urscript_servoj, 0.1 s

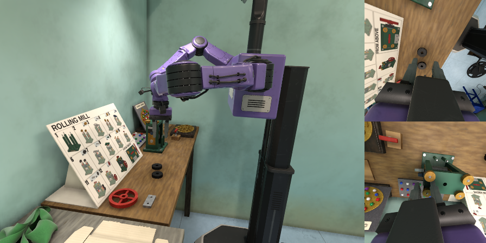R joints 125 17 35 95 113 60 15, 518 -129 173, 0 0 -100, -27 96 0, 27. L joints 87 45 81 115 -67 -96 18, 429 128 153, 0 -1 -100, -99 -14 0, 40. Torso joints 818. Base. Camera 214 1000 452, 13 -96 -25, -99 -15 4
servoj([2.1771, 0.2883, 0.6117, 1.6526, 1.9735, 1.0516, 0.2602]) # right
rq_move(183) # right
servoj([1.5218, 0.7887, 1.4109, 2.0097, -1.1709, -1.6842, 0.3097]) # left
rq_move(146) # left
set_torso([0.818])
set_base([0.000, 0.000, 0.0000])

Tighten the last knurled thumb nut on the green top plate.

servoj([2.0875, 0.2295, 0.6396, 1.4531, 2.0005, 1.1349, 0.1464]) # right
servoj([1.5219, 0.7834, 1.4111, 2.0022, -1.1680, -1.6859, 0.3081]) # left
set_base([0.000, 0.000, 0.0002])
